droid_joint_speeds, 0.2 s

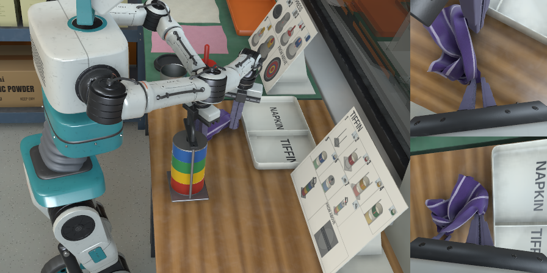R joints 81 -7 -100 36 97 -79 -18, 554 24 37, -8 6 -100, 87 -49 -10, 2. L joints 80 9 -104 89 78 -78 101, 417 -3 13, 3 5 -100, 30 -95 -4, 15. Torso joints 384. Base. Camera -258 -1398 1222, 36 71 -61, 91 -40 7

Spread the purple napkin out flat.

[0.00, 0.00, 0.00, -0.01, 0.00, 0.00, -0.01, 1.00, 0.01, 0.06, -0.01, 0.08, -0.01, -0.01, 0.02, 1.00, 0.000, 0.000, 0.000, 0.00]
